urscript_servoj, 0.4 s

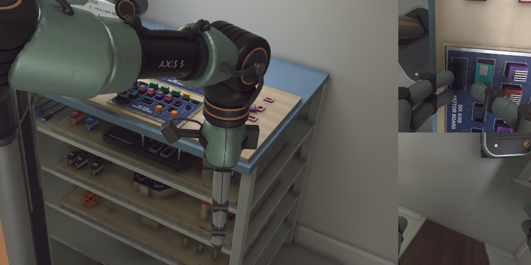R joints -24 88 132 71 -74 -46, 326 -372 1069, 0 0 -100, 0 100 0, 126, tips 0 -75 146, 12 74 147, -12 74 147. L joints -55 43 116 36 -57 -103, 117 355 838, -5 -10 -99, 48 87 -11, 18, tips 0 16 144, 12 -20 147, -12 -19 146. Torso joints 877. Base. Camera 266 -969 1584, 4 83 -55, 100 0 6
servoj([-0.4261, 1.5279, 2.3059, 1.2472, -1.2865, -0.7985]) # right
rq_move(0) # right
set_thumb([0.000, -0.075, 0.146]) # right
set_index([0.012, 0.074, 0.147]) # right
set_middle([-0.012, 0.074, 0.147]) # right
servoj([-0.9673, 0.7510, 2.0185, 0.6236, -0.9880, -1.7894]) # left
rq_move(218) # left
set_thumb([0.000, 0.016, 0.144]) # left
set_index([0.012, -0.020, 0.147]) # left
set_middle([-0.012, -0.019, 0.146]) # left
set_torso([0.877])
set_base([0.000, 0.000, 0.0000])

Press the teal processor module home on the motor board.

servoj([-0.3550, 1.3891, 2.3085, 1.1994, -1.4298, -0.8388]) # right
servoj([-0.9283, 0.7148, 1.9625, 0.6421, -0.9938, -1.8507]) # left
rq_move(158) # left
set_thumb([0.000, 0.046, 0.149]) # left
set_torso([0.876])
